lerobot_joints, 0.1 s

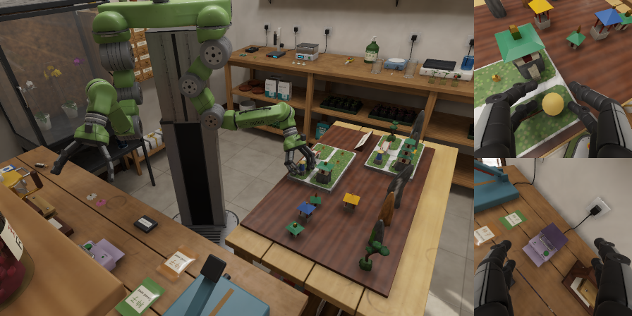R joints -11 -6 53 97 120 125 -152, 587 -163 300, 69 -13 -71, 20 -91 36, 126, tips 18 -74 147, 18 74 147, -18 74 147, -18 -74 147. L joints 84 -42 55 88 60 -93 62, 253 539 60, 56 30 -77, 47 -88 -1, 48, tips 18 32 147, 18 -32 147, -18 -34 147, -18 33 147. Torso joints 784. Base. Camera 1271 336 793, -83 -6 -55, -4 100 -5
{"right_j1.pos": -11.3, "right_j2.pos": -6.0, "right_j3.pos": 52.6, "right_j4.pos": 97.3, "right_j5.pos": 120.5, "right_j6.pos": 125.5, "right_j7.pos": -151.7, "right_grip.pos": 100, "right_thumb_x.pos": 18.4, "right_thumb_y.pos": -73.9, "right_thumb_z.pos": 146.7, "right_index_x.pos": 18.4, "right_index_y.pos": 73.7, "right_index_z.pos": 146.7, "right_middle_x.pos": -18.4, "right_middle_y.pos": 73.7, "right_middle_z.pos": 146.7, "right_ring_x.pos": -18.4, "right_ring_y.pos": -73.7, "right_ring_z.pos": 146.7, "left_j1.pos": 83.5, "left_j2.pos": -42.2, "left_j3.pos": 55.1, "left_j4.pos": 88.0, "left_j5.pos": 60.4, "left_j6.pos": -92.9, "left_j7.pos": 61.6, "left_grip.pos": 38, "left_thumb_x.pos": 18.5, "left_thumb_y.pos": 32.3, "left_thumb_z.pos": 146.8, "left_index_x.pos": 18.4, "left_index_y.pos": -32.0, "left_index_z.pos": 146.6, "left_middle_x.pos": -18.4, "left_middle_y.pos": -33.8, "left_middle_z.pos": 146.8, "left_ring_x.pos": -18.4, "left_ring_y.pos": 33.3, "left_ring_z.pos": 146.6, "t1.pos": 784.4, "forward.pos": 0.0, "left.pos": 0.0, "turn_left.pos": 0.0}

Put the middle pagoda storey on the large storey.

{"right_j1.pos": -11.3, "right_j2.pos": -6.0, "right_j3.pos": 52.6, "right_j4.pos": 97.3, "right_j5.pos": 120.5, "right_j6.pos": 125.5, "right_j7.pos": -151.7, "right_grip.pos": 100, "right_thumb_x.pos": 18.4, "right_thumb_y.pos": -73.8, "right_thumb_z.pos": 146.7, "right_index_x.pos": 18.4, "right_index_y.pos": 73.6, "right_index_z.pos": 146.7, "right_middle_x.pos": -18.4, "right_middle_y.pos": 73.6, "right_middle_z.pos": 146.7, "right_ring_x.pos": -18.4, "right_ring_y.pos": -73.6, "right_ring_z.pos": 146.7, "left_j1.pos": 83.5, "left_j2.pos": -42.1, "left_j3.pos": 55.2, "left_j4.pos": 88.0, "left_j5.pos": 60.4, "left_j6.pos": -92.9, "left_j7.pos": 61.6, "left_grip.pos": 45, "left_thumb_x.pos": 18.5, "left_thumb_y.pos": 36.1, "left_thumb_z.pos": 146.8, "left_index_x.pos": 18.4, "left_index_y.pos": -36.7, "left_index_z.pos": 146.5, "left_middle_x.pos": -18.4, "left_middle_y.pos": -36.5, "left_middle_z.pos": 146.7, "left_ring_x.pos": -18.4, "left_ring_y.pos": 37.7, "left_ring_z.pos": 146.5, "t1.pos": 784.4, "forward.pos": 0.0, "left.pos": 0.0, "turn_left.pos": 0.0}
